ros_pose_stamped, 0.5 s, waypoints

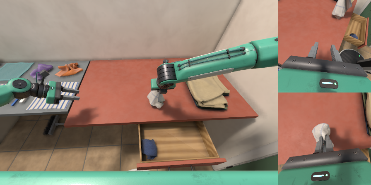R 566 -118 985, 47 -6 -88, 2 -100 8, 9. L 519 332 993, 32 -76 -57, -92 -39 0, 41. Base. Head 0 48. Camera 133 2 1444, 67 0 -75, 0 -100 0
right_pose: {position: {x: 0.5664, y: -0.1181, z: 0.9851}, orientation: {x: 0.970, y: 0.019, z: 0.242, w: 0.035}}
right_gripper: {position: 0.0091}
left_pose: {position: {x: 0.5194, y: 0.3324, z: 0.9928}, orientation: {x: 0.738, y: -0.491, z: 0.386, w: 0.256}}
left_gripper: {position: 0.0408}
base: {forward: 0.0000, left: 0.0000, turn_left: 0.000}
head: {pan: -0.001, tilt: 0.839}

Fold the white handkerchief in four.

right_pose: {position: {x: 0.5540, y: -0.1196, z: 0.9843}, orientation: {x: 0.937, y: 0.016, z: 0.348, w: 0.016}}
right_gripper: {position: 0.0047}
left_pose: {position: {x: 0.5195, y: 0.3325, z: 0.9928}, orientation: {x: 0.738, y: -0.490, z: 0.387, w: 0.255}}
base: {forward: 0.0000, left: 0.0001, turn_left: 0.000}
head: {pan: -0.003, tilt: 0.839}
